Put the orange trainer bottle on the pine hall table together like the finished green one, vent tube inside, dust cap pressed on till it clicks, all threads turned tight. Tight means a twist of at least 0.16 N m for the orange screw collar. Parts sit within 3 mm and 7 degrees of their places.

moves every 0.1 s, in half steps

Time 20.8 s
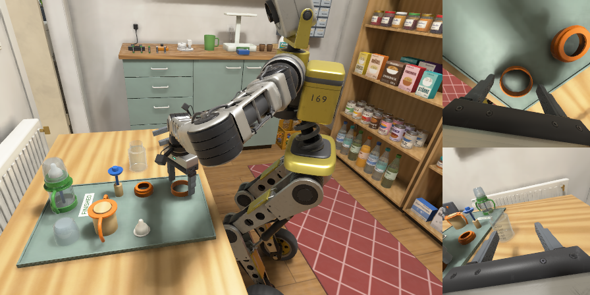C528 R446617474413518454453500588075e537602558 L477630424500600500427500569088e503553361

R512518428 L500506500
R508512451 L498498501
R503508475500502500500 L495476504
R501502493 L487450510
L466436523500492500500
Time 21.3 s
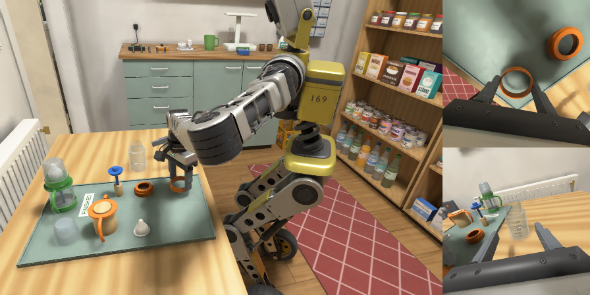C528 R448620462412518455455500589075e536606547 L476627424500600500427500569066e502552361

L444434538500484500500
L431442548500478500500
L424448553500474500500
L421452554500472500500e435496557
L419456555498472501500
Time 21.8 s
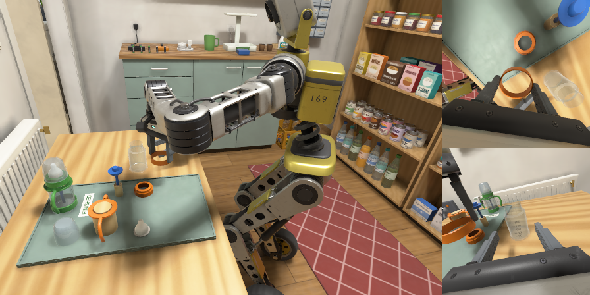C528 R448620463412518455455500589075e536606547 L459611436501600500416500554066e487552372

L419458555499474503500
L421460556501474502500
L424470553501472502500
L431484548501474502500
L451504533501486502500
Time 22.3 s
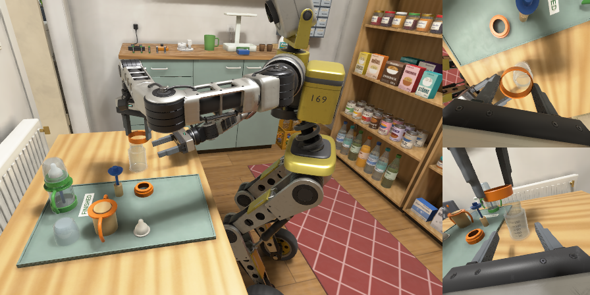C528 R448620463412518455455500589075e536606547 L436601452501600500404501528066e474551391

L471520518
L487518505
L496508502500500500500
hold
L502500499
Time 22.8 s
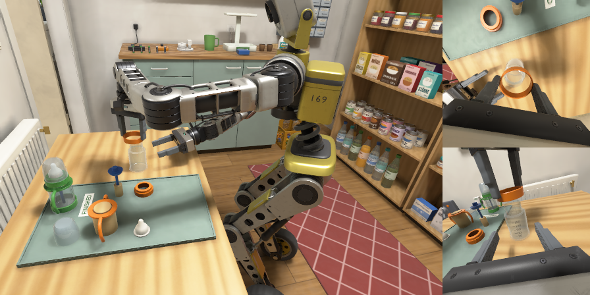C528 R448620463412518455455500589075e536606547 L432604455500600500404500527066e472552395

L502502499
L504514500
L508528503
L505530502
L503526501
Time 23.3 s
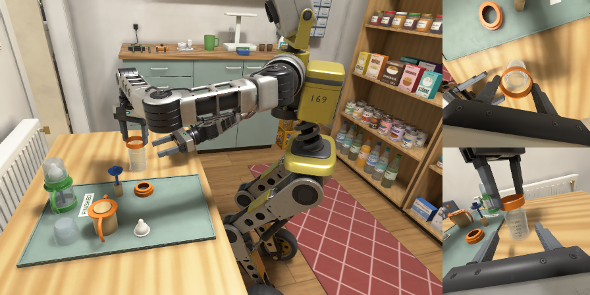C528 R448620463412518455455500589075e536606547 L433609455500600500404500527066e472554395

L501520502
L500516500
hold
hold
hold
L500502500
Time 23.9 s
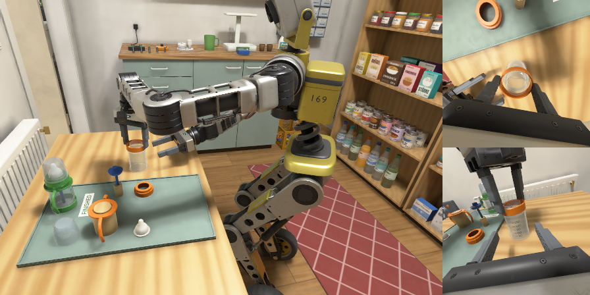C528 R448620463412518455455500589075e536606547 L433612455500600500404500527066e472556395

L500506500
L500510500
L499512503
hold
L500504500
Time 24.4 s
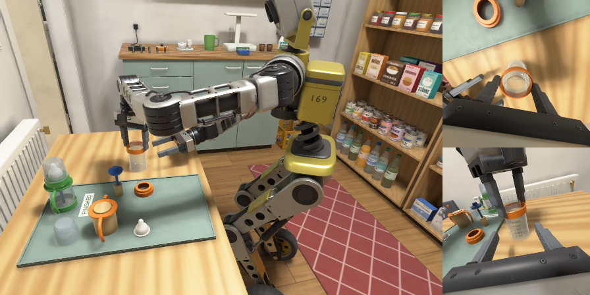C528 R448620463412518455455500589075e536606547 L433614456500600500404500527066e472557395

hold
hold
hold
L500518500
L500538500
L500550500
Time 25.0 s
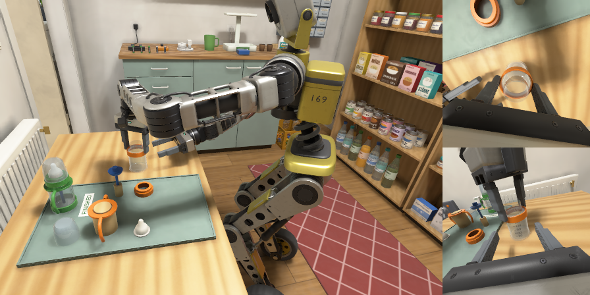C528 R448620463412518455455500589075e536606547 L433618455500600500404500527066e473558395

L500552500
L501546502
L501538502
L500526500
L500516500500500500518
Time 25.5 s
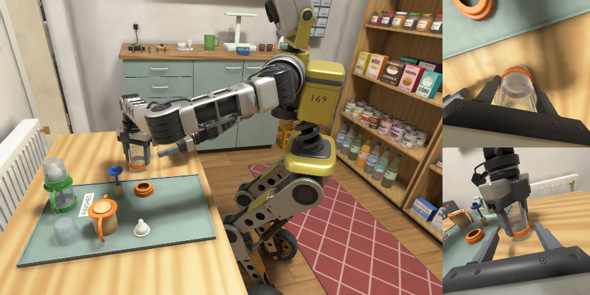C528 R448620463412518455455500589075e536606547 L433630456500600500404500527066e473563397

L500506500
hold
hold
L499496498
L499476498
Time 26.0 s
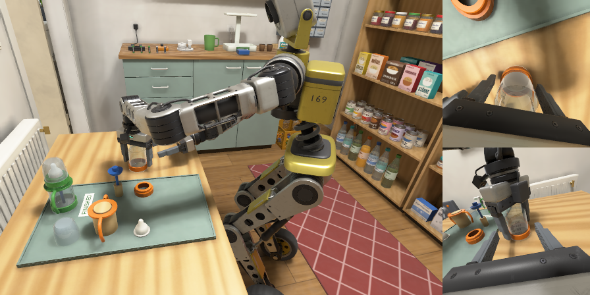C528 R448620463412518455455500589075e536606547 L433630455500600500404500527084e473563397

L500450494500500500508
L501428476
L501420454500496500500
L500434433500488500500
L500452416500480500500
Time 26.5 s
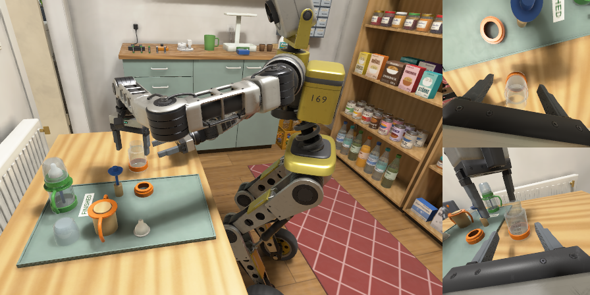C528 R448620463412518455455500589075e536606547 L433612444500600500402500521092e476556388

L501470402500478500500
L501484398500478500500
L501492398499480498500
L499494399499480498500
L499494397500480500500
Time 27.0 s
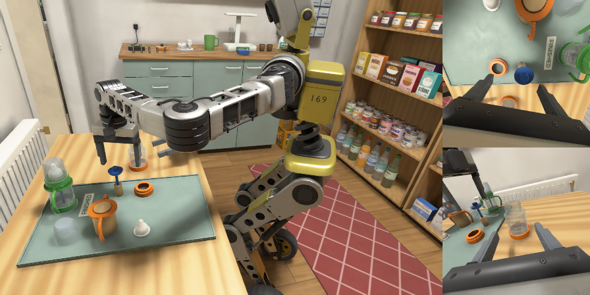C528 R448620463412518455455500589075e536606547 L433608416500600500400500501092e488552371

L500494396500480500500
L501494398500480500500
L499496399500480500500
L501498402497480499500
L499502409497480499500
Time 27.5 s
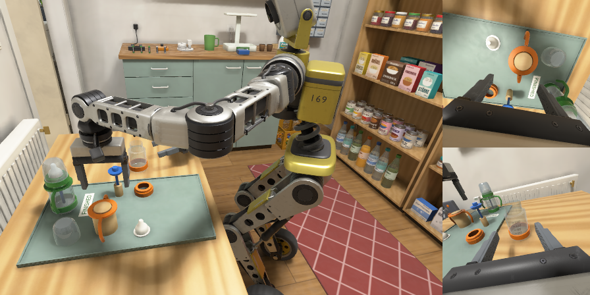C528 R448620463412518455455500589075e536606547 L433607388500600500402500481092e500549362

L500510433500488500500
L500516459
L499512481
L500504494
hold
hold
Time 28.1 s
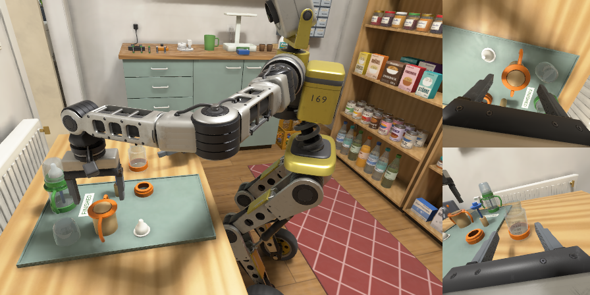C528 R448620463412518455455500589075e536606547 L433609380500600500402500478092e503549360

L502518504500496500500
L500536504500494500500
L500540504500496500500
L501534502
L500524500
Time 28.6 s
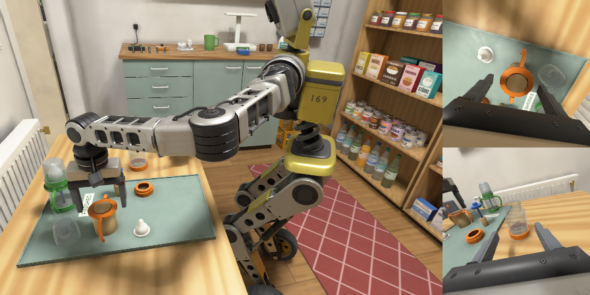C528 R448620463412518455455500589075e536606547 L434617380500600500403500475092e502550361

L498516501
L500508500
hold
hold
L500498500500500500463
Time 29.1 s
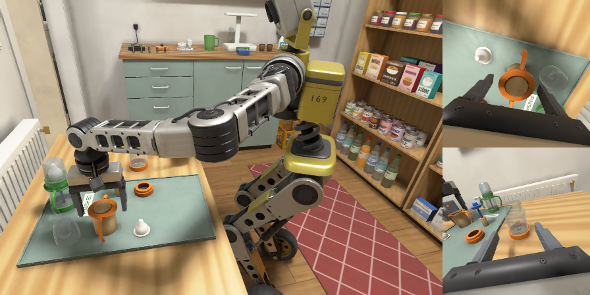C528 R448620463412518455455500589075e536606547 L433619380500600500403500475092e502551361

hold
L498500501
hold
L500496500
L500478500
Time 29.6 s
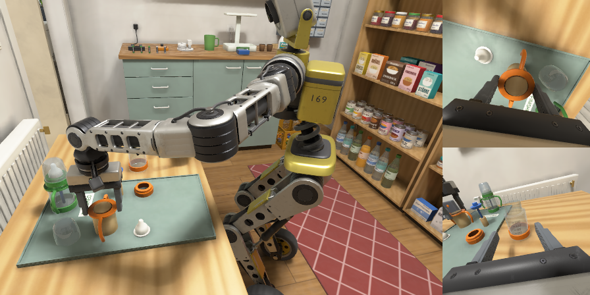C528 R448620463412518455455500589075e536606547 L433619380500600500403500475069e502551361

L500454500
L502428504
L499410509e500480496
L500406526
L501414545500498500500
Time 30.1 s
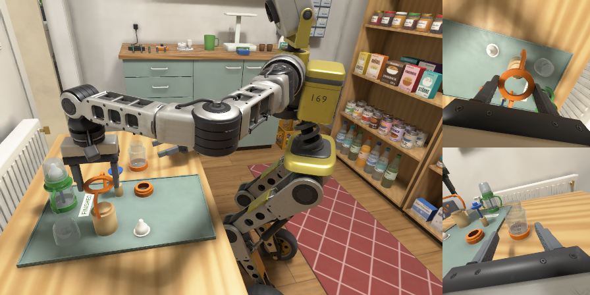C528 R448619463412518455455500589075e536606547 L433599383500600500403500475069e502547361

L500436569499494498500
L499458587499490498500
L498480596500488500500
L500494600500488500500
L499502602500490500500
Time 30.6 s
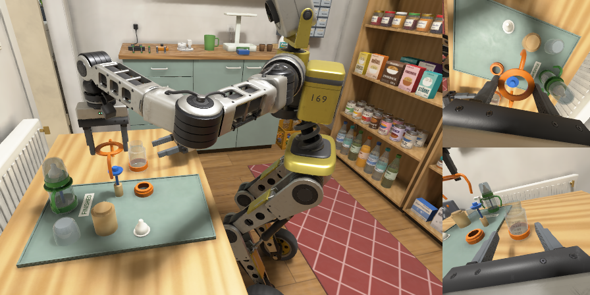C528 R448620463412518455455500589075e536606547 L433588406500600500406500466069e492547367

L499504602500492500500e454498541
L501504601502490499500
L501504601502490499500
L499506602500490500500
L499506602500490500500
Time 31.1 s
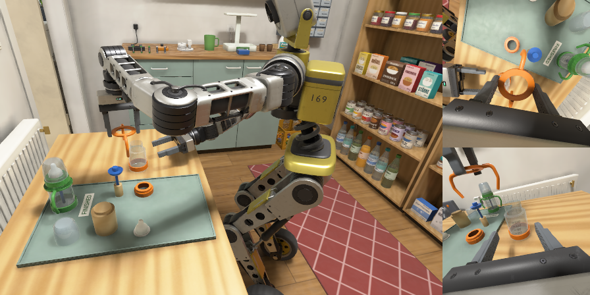C528 R448620463412518455455500589075e536606547 L433590435500600500409500458069e479547381

L499508598501490502500
L499514587501490502500
L500518563
L501520539
L501514517
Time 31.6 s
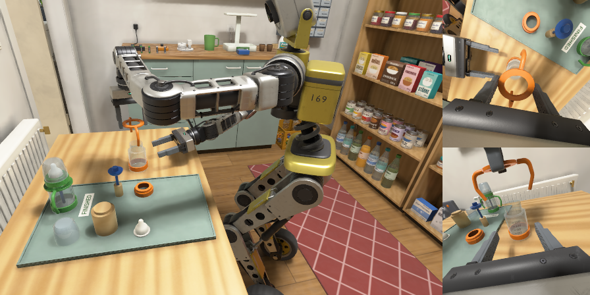C528 R448620463412518455455500589075e536606547 L433593454500600500412500452069e472549395

L500504504
hold
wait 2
L500518500500498500500
L500536500
L500550500
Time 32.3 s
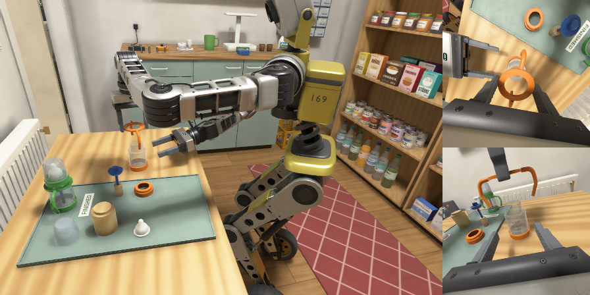C528 R448620463412518455455500589075e536606547 L433598456500600500413500451069e472551395

L500556500
L498548501
L500534500
L500524500
L500516500
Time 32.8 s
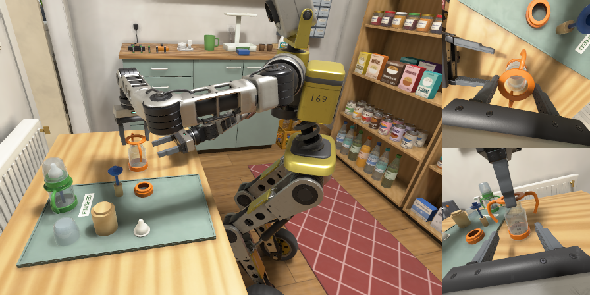C528 R448620463412518455455500589075e536606547 L433609456500600500413500451069e472556395

L500508500
hold
hold
hold
L500504500
L500510500
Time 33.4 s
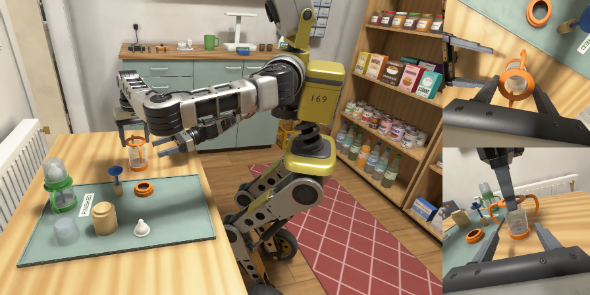C528 R448620463412518455455500589075e536606547 L433611456500600500413500451069e472556395

L503512501
L501510502
L500506500
hold
hold
hold
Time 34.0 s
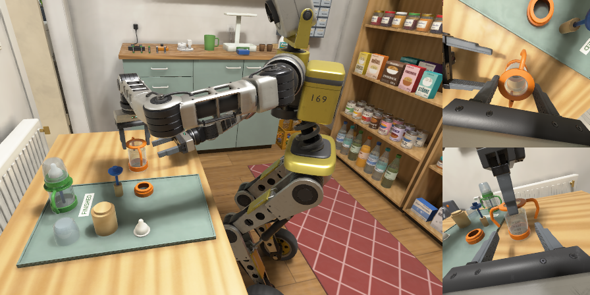C528 R448620463412518455455500589075e536606547 L433613456500600500413500451069e473557395

L500512500
L500522500
L500522500
L498516501500500500518
hold
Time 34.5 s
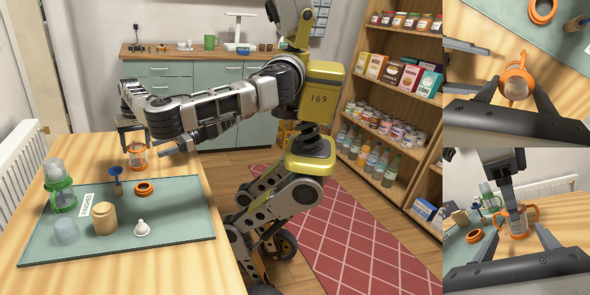C528 R448620463412518455455500589075e536606547 L433617456500600500413500451077e473559395

L500502500
hold
L500496500
L500474496
L500450489500498500500
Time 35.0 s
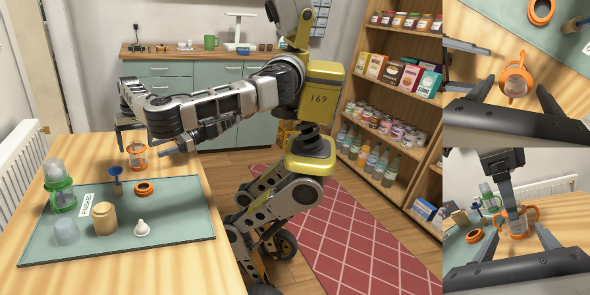C528 R448620463412518455455500589075e536606547 L433613455500600500413500451087e473558395

L498436468500494500500
L495434446500488500500
L493448425500476500500
L495466414500468500500
L493482404499464498500
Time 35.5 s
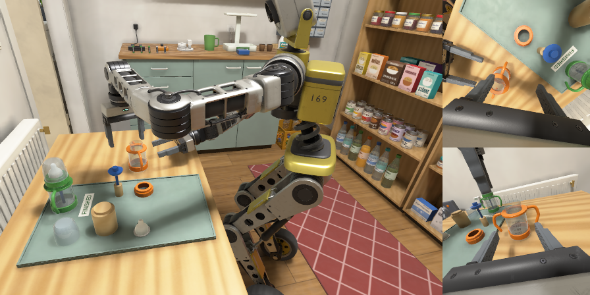C528 R448620463412518455455500589075e536606547 L432600437499600500424500434087e478552384

L492490402499464498461
L493498410500468500500
L495502424500472500500
L496510443500484500500
L497516462
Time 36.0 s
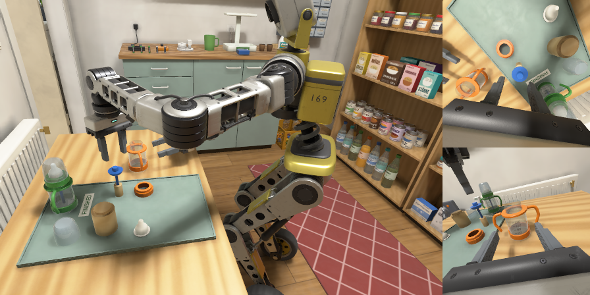C528 R448620463412518455455500589075e536606547 L430601416500600500442500419048e487551373

L499512481
L500506494
hold
L500500500
R497502497 L500500500
